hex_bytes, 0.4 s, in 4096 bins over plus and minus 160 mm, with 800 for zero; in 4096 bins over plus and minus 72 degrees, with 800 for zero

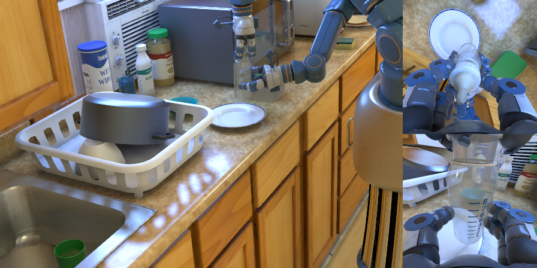R 86 662 1750, -99 14 5, 5 0 100, 47, tips 0 -36 116, 14 34 117, -17 34 117. L 87 562 1756, 0 100 0, -9 0 100, 23, tips 0 23 114, 26 -29 116, -17 -18 115. Camera 771, -4 43 90, 100 8 0

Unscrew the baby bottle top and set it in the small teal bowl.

800800800800800800B708008008008108007FF80080080080780781D800800800ECB7F386483F8B57D78537807D2830
